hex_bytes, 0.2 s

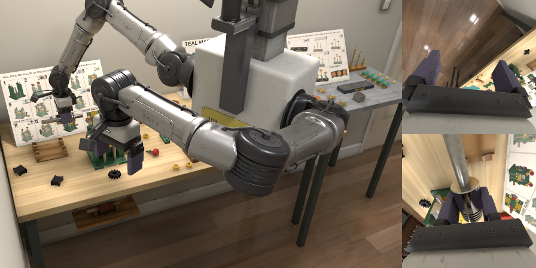R -475 881 1435, 0 100 0, -45 0 89, 39. L -149 580 783, 0 100 0, -81 0 59, 94. Base. Camera 1043, 4 54 84, 100 -7 0

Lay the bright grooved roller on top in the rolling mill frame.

6806CF60C800800800B21800800800800800800000800800800
